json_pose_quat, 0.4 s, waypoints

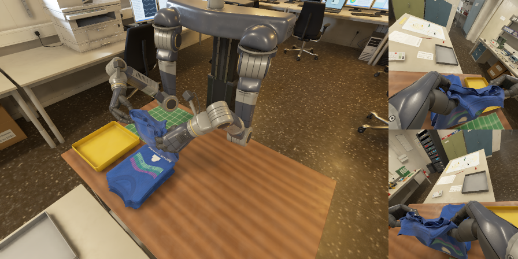R 419 -102 1031, -12 82 -56, 98 0 -20, 2, tips 13 36 126, 21 53 126, 4 53 126, -12 47 122, -28 49 109. L 418 56 1031, -11 -82 -56, -98 0 20, 4, tips 14 -39 123, 20 -58 125, 4 -58 125, -13 -54 122, -28 -54 109. Base. Camera 729 449 1514, -58 -45 -68, -62 78 1
{"right": {"position": [0.419, -0.102, 1.031], "rotation": [0.389, -0.657, -0.591, -0.260], "gripper": 0.002, "thumb": [0.013, 0.036, 0.126], "index": [0.021, 0.053, 0.126], "middle": [0.004, 0.053, 0.126], "ring": [-0.012, 0.047, 0.122], "little": [-0.028, 0.049, 0.109]}, "left": {"position": [0.418, 0.056, 1.031], "rotation": [0.389, 0.659, -0.588, 0.262], "gripper": 0.004, "thumb": [0.014, -0.039, 0.123], "index": [0.020, -0.058, 0.125], "middle": [0.004, -0.058, 0.125], "ring": [-0.013, -0.054, 0.122], "little": [-0.028, -0.054, 0.109]}, "base": [0.000, 0.000, 0.000]}

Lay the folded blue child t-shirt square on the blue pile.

{"right": {"position": [0.428, -0.104, 1.030], "rotation": [0.403, -0.662, -0.584, -0.242], "gripper": 0.000, "thumb": [0.017, 0.060, 0.117], "index": [0.020, 0.039, 0.121], "middle": [0.005, 0.045, 0.123]}, "left": {"position": [0.427, 0.054, 1.029], "rotation": [0.404, 0.663, -0.579, 0.247], "gripper": 0.000, "thumb": [0.016, -0.052, 0.118], "index": [0.020, -0.049, 0.122], "middle": [0.004, -0.054, 0.123], "ring": [-0.012, -0.054, 0.121]}}
